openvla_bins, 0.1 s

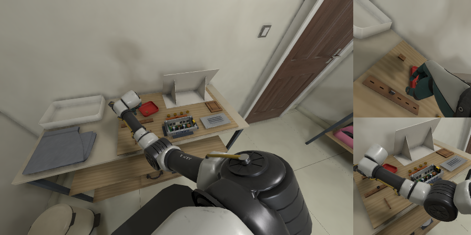R -279 -39 795, -4 64 77, -31 -74 60, 9, tips 15 30 125, 15 64 126, 6 44 74, -10 40 66, -22 39 60. Base. Head -39 45. Camera 658, 2 -68 -73

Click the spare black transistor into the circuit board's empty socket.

125 136 129 126 132 132 24 128 128 128 128 128 128 128 128 128 128 128 128 128 128 128 128 128 128 128 128
